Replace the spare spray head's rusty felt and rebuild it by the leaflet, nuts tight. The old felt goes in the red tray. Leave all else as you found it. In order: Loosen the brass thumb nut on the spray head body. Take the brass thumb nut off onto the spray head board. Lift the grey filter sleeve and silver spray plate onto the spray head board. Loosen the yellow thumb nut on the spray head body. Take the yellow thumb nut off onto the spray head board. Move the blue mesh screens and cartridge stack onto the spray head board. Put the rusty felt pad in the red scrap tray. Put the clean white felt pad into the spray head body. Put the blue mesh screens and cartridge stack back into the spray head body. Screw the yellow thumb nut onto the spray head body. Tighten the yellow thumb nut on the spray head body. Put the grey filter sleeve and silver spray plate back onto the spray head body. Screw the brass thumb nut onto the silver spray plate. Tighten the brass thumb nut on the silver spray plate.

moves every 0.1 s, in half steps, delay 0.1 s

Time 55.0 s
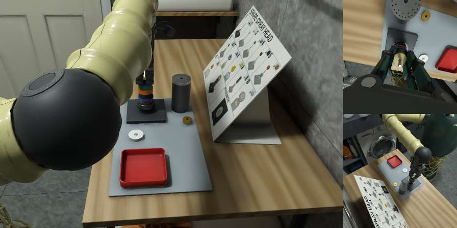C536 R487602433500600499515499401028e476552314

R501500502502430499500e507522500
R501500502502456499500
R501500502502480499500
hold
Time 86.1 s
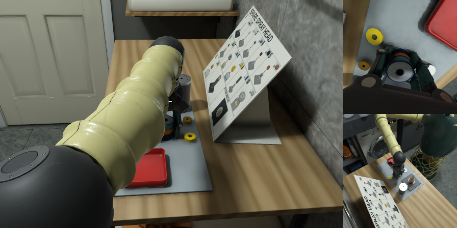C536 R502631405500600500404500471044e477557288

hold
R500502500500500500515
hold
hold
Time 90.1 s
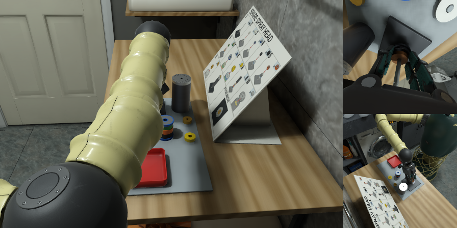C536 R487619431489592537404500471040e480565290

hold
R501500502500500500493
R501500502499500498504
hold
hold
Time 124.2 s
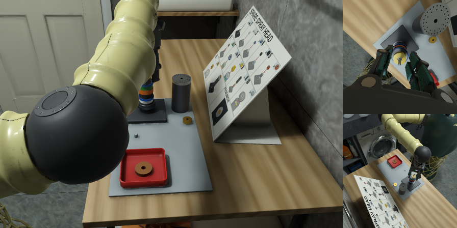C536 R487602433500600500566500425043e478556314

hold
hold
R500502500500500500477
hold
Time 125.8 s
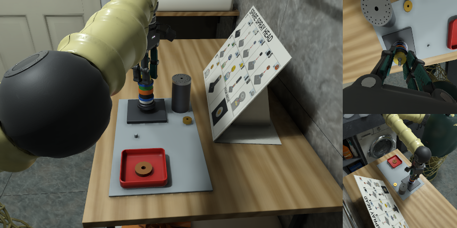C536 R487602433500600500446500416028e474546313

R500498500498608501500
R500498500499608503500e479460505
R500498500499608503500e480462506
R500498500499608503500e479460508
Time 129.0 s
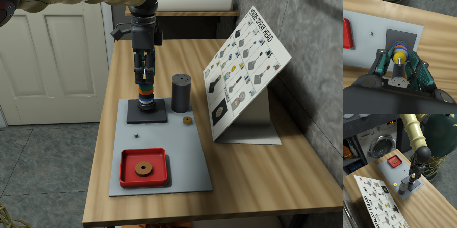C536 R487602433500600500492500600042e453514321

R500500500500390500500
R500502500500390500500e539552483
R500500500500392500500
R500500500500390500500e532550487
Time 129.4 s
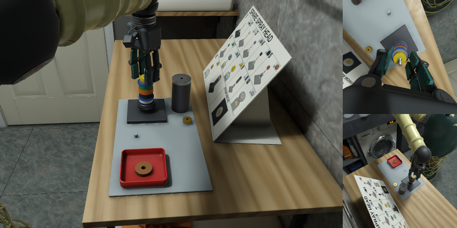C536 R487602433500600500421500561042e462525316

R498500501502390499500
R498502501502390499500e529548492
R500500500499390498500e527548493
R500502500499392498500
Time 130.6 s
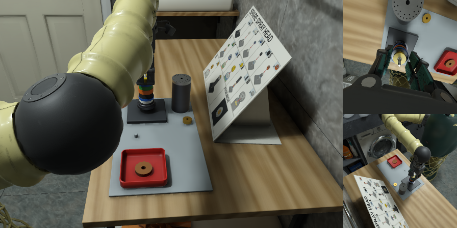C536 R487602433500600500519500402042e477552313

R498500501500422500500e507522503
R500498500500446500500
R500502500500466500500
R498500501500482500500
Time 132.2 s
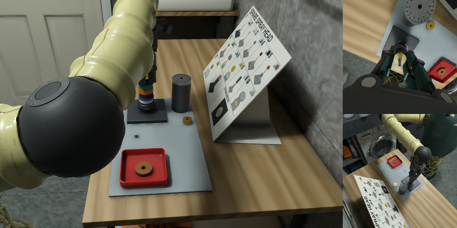C536 R487602433500600500520500402028e477554313

R500500500500604500500
R500500500500604500500e486466500
R500500500498606501500
R500500500499608503500e484464501
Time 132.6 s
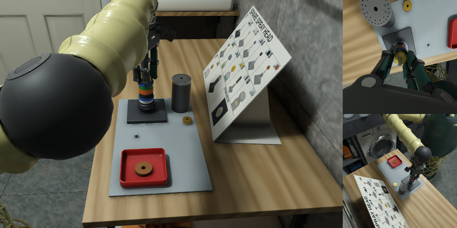C536 R487602433500600500444500417028e474546313

R500500500500606500500e482462503
R500500500498608501500e479460505
R500500500498610501500e477458506
R500500500498610501500
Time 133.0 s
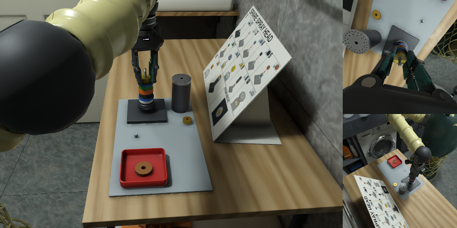C536 R487602433500600500401500483028e470538314

R500500500499608503500e474456508
R500500500499606503500e475460510
R500500500499608503500e470458513
R500500500498610501500e467456516
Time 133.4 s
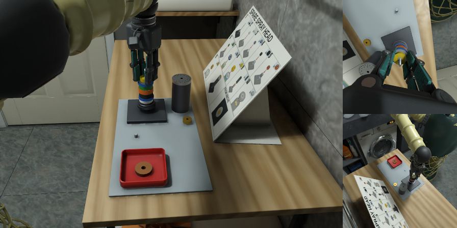C536 R487602433500600500420500560028e464528315

R500500500498610501500
R500500500501612502500e460450520
R500500500500614500500e459452521
R500500500498612501500
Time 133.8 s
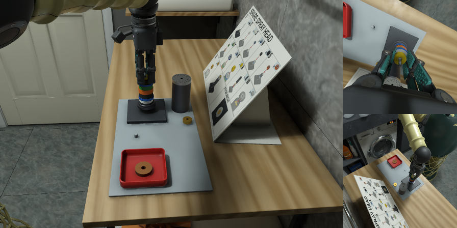C536 R487602433500600500492500600028e456518319

R500500500498612501500e451450531
R500502500498614501500
R500502500498596501500e454462532
R500502500497566499500
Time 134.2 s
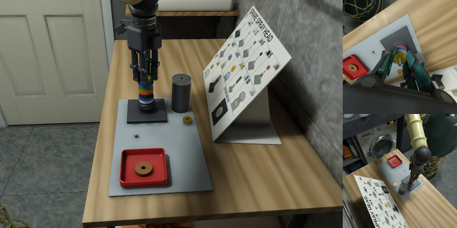C536 R487602433500600501569500572028e446507325

R500502500497538499500
hold
hold
R500500500500500500515
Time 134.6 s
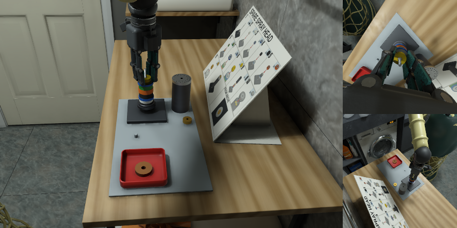C536 R487602432500600500585500553028e441503329

hold
hold
R500500500
hold
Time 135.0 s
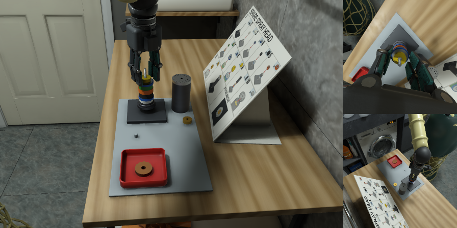C536 R488602432500600500585500553043e441503329

R500500500500470500500e521514488
R500500500500426500500
R502500499500398500500e552544466
R500500500499390498500e554550465
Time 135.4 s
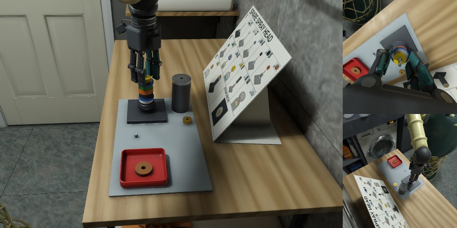C536 R488602432500600500560500580043e445506326

R498500501499392498500
R498500501500392500500e545550474
R500500500500390500500
R502500499500392500500e543552478
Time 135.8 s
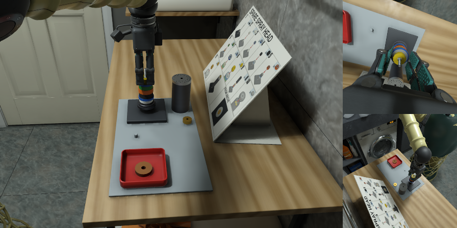C536 R487602433500600500481500598043e455517320

R498500501500390500500
R500502500500390500500e536550485
R500502500500392500500
R500500500502392499500e531548488
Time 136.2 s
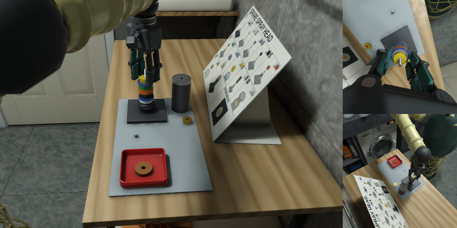C536 R487602433500600500415500552043e464527316

R498500501502390499500
R500502500499390498500e525546495
R500500500499392498500
R498500501500394500500e522542497
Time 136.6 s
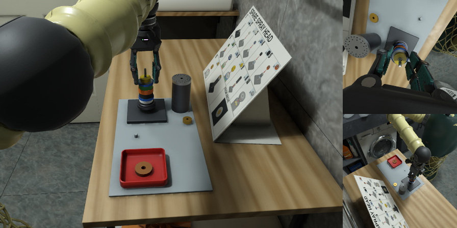C536 R487602433500600500404500472043e470537314

R498500501500396500500e522544497
R500502500500396500500
R500502500500396500500e514536500
R498500501502396499500e514538500
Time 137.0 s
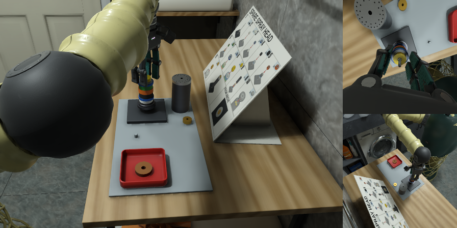C536 R487602433500600500452500412043e474546313

R498500501502396499500e514536503
R500500500499396498500e513534501
R498500501499400498500
R498502501500414500500e509526503
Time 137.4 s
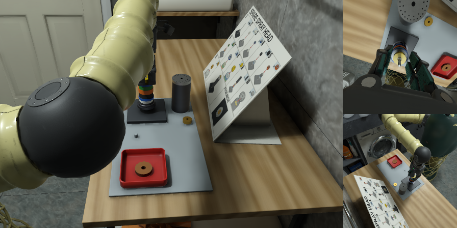C536 R487602433500600500528500404043e477554313

R498500501500434500500
R500500500500456500500
R500500500500474500500e503510501
hold
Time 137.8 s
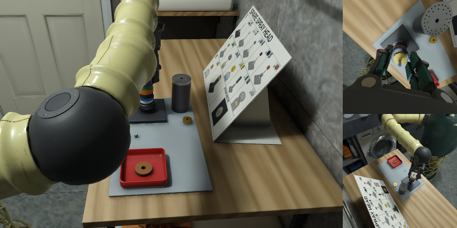C536 R487602433500600500566500425043e478557314

R500500500500498500500
hold
hold
R500500500500500500476
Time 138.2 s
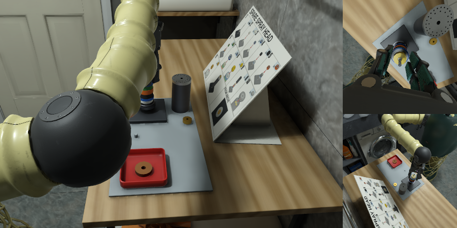C536 R487602433500600500568500427043e479558314

hold
hold
hold
R500500500500514500500
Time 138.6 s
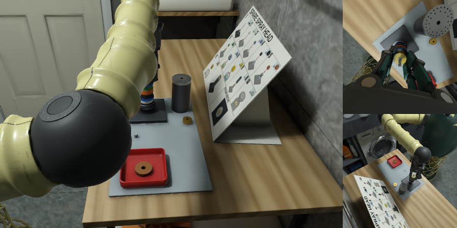C536 R487602433500600500568500427029e479558314

R498500501500552500500e496488498
R498500501500586500500
R498500501500602500500e489470495
R500500500500604500500e490472500
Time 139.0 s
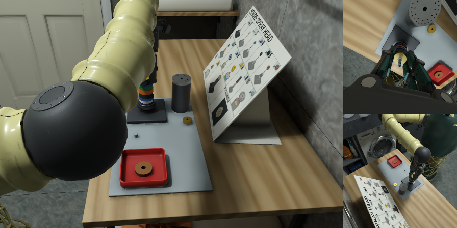C536 R487602433500600500530500405028e477555313

R500500500500604500500e489470498
R500500500500602500500
R500500500501604502500e486464500
R500500500501604502500e486468500
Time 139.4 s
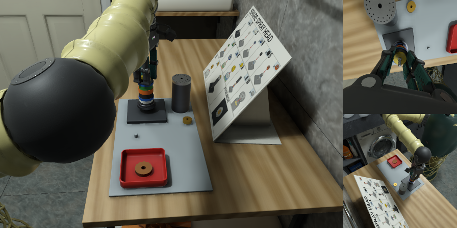C536 R487603433500600500453500412028e475548313

R500500500501606502500e484466501
R500500500498608501500e481462504
R500500500498608501500e479460505
R500500500498608501500e477458506
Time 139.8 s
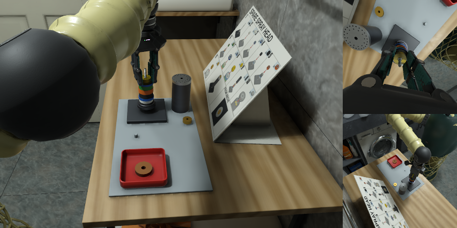C536 R487603433500600500404500473028e471540313

R500500500498608501500
R500500500499610503500e474456508
R500500500499608503500e475460510
R500500500499610503500e470456513
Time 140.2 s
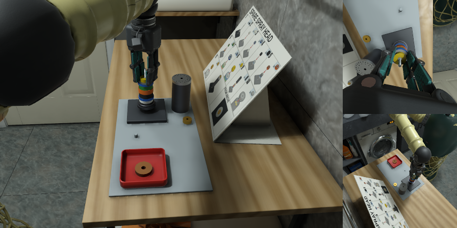C536 R487603433501600500414500552028e466530315

R500500500499608503500e469456514
R500500500499610503500e465454517
R500500500501610502500e462454519
R500500500501610502500
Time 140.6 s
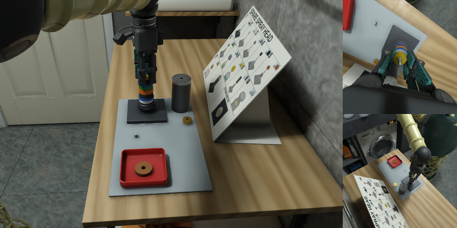C536 R487603433500600500480500598028e459520318

R500500500500606500500e457456522
R500500500500598500500
R500500500500588500500e461462525
R500500500500578500500
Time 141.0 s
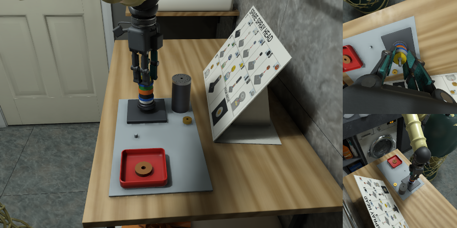C536 R487603433500600500553500585028e449511323

R500500500500562500500
R498500501500550500500e477482516
R498500501500532500500
hold
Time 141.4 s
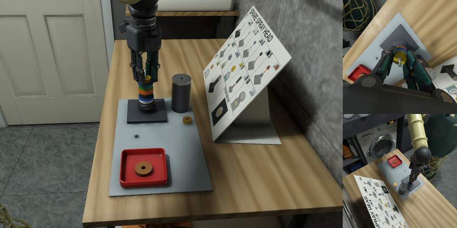C536 R487603432500600500582500557028e443505327

R500500500500508500500
hold
R500500500500506500540
R498500501500506500540
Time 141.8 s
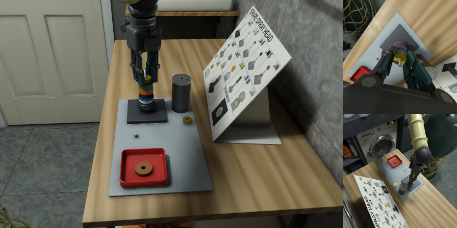C536 R487603432500600500583500556028e443505328

R500500500500506500540
R500498500500502500523
hold
R498474501
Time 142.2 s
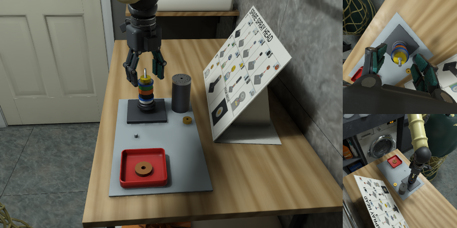C536 R487603432500600500584500554071e442504328

R501444502
R521434505e494496499
R551446513e512514511
R580472520e528532529
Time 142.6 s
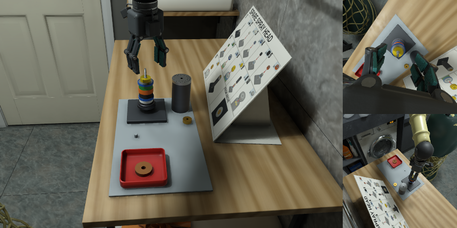C536 R490592433501600500584499554071e440503327

R596494526e537548543
R589522523e540556543
R574542519500500500500e536554538
R548548513e528540527
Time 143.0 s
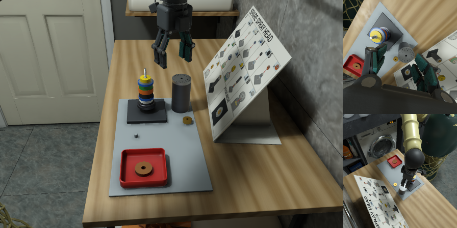C536 R509592438500600500584500554071e448512335

R523546506e518524512
R507530503
R500514500
R500502500
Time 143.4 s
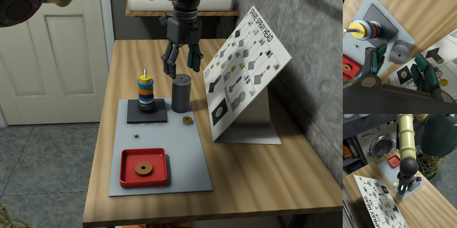C536 R514600440500600500584501554071e452518339

hold
hold
hold
R501524497
R501550497
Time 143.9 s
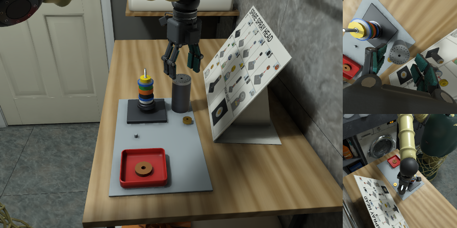C536 R514600440500600500584500554071e452518339

R502556499e514518500
R500544500e512516499
R499524498
hold
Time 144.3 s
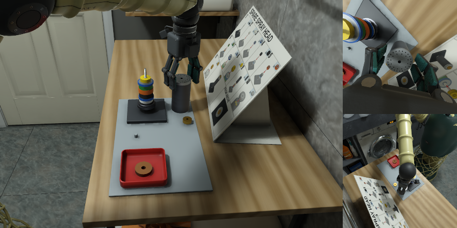C536 R514610439500600500584500554071e454521339

hold
hold
hold
R500500500500502500478
hold
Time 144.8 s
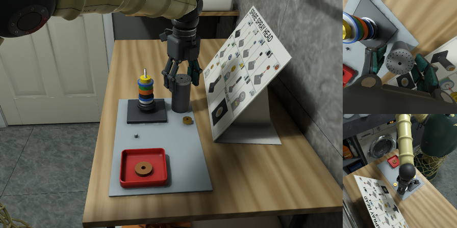C536 R514611439500600500584500554071e455522339

R498498501500500500500
hold
hold
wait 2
R500498500500500500490
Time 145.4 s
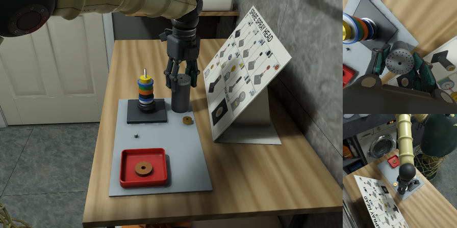C536 R514611439500600500584500554055e454521339

hold
hold
hold
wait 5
R500474500
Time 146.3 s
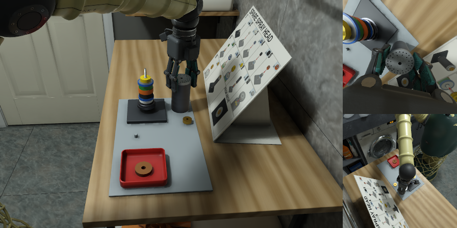C536 R514611439500600500584500554055e454522339

R500448500
R499420498e485478493
R499406498e485478493
R499396498e478472496
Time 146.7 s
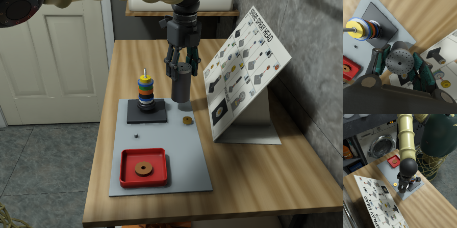C536 R514599439500600500584500553055e452518339

R492394498e474470498
R476394497e469464494
R460402491e464458483
R433430483e458450468
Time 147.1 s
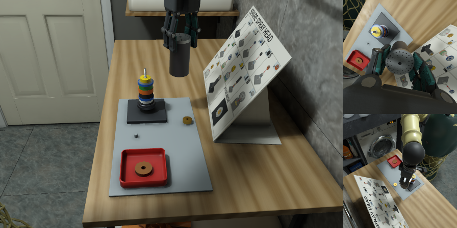C536 R511576438500600500585500553055e447511337

R412458478e455444456
R412482478e459450455
R423496480e469462463
R448508488
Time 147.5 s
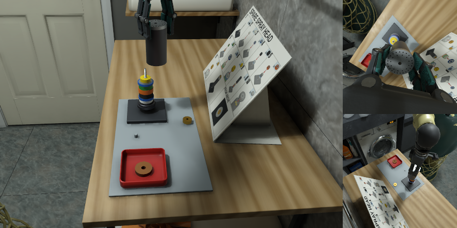C536 R494568434501600500585499553055e437500329

R467512491
R485510496
hold
hold
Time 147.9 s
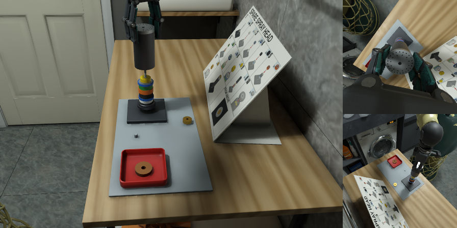C536 R487571432500600500585500553055e434497325

hold
R500512500
R500526500
R501542502
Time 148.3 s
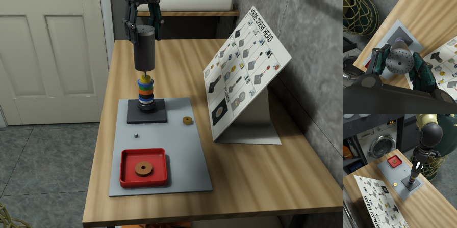C536 R487573432500600500585500553055e435497325

R501554502e516514501
R500566500e520518501
R502570499e518516502
R500562500e515514504
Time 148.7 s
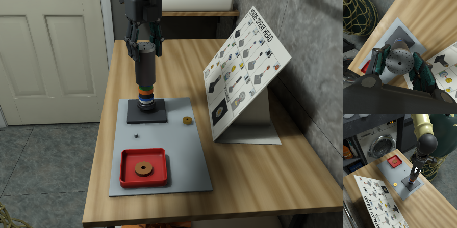C536 R488586432500600500585500553055e438500326

R497552499e513512505
R497542499e511510505
R500528500
R500512500
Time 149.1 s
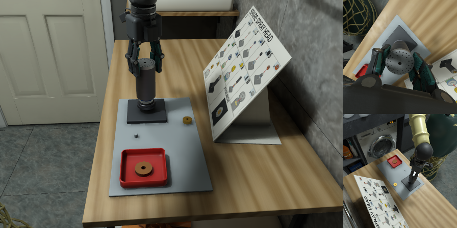C536 R488597432500600500585500553055e441502327

R500502500
hold
hold
R500510500
R500520500
